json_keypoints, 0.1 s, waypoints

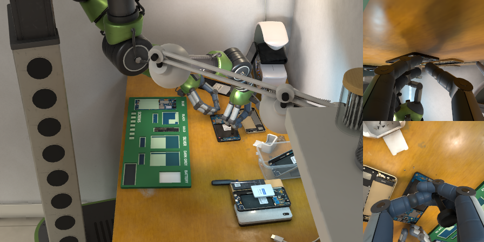R 429 -128 45, -16 -6 -98, -87 -46 17, 0, tips 0 4 125, 12 -1 128, -12 4 128. L 406 12 27, 48 -67 -57, 84 54 7, 4, tips 0 11 146, 12 -10 146, -12 -10 147. Base. Camera -116 -1398 1054, 23 78 -58, 96 -28 0
{"right": {"points": [448.6, -120.1, 163.3, 437.7, -123.2, 43.4, 420.3, -132.5, 46.9], "thumb": [0.0, 3.7, 124.9], "index": [11.5, -0.9, 128.4], "middle": [-11.5, 3.8, 127.6]}, "left": {"points": [348.6, 91.9, 95.5, 416.4, 18.4, 28.1, 396.2, 5.3, 26.3], "thumb": [0.0, 10.9, 145.7], "index": [11.5, -10.2, 146.4], "middle": [-11.5, -10.3, 146.5]}, "base": [0.0, 0.0, 0.000]}

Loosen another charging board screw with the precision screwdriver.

{"right": {"points": [448.1, -120.4, 161.6, 437.2, -123.5, 41.8, 419.8, -132.8, 45.2], "thumb": [0.0, 18.2, 111.9], "index": [11.5, -15.3, 118.6], "middle": [-11.5, -7.1, 120.6]}, "left": {"points": [348.6, 91.9, 94.6, 416.2, 19.0, 26.2, 395.0, 5.3, 24.6], "thumb": [0.0, 12.0, 146.4], "index": [11.5, -13.8, 147.9], "middle": [-11.5, -10.4, 146.5]}, "base": [0.2, 0.0, 0.000]}
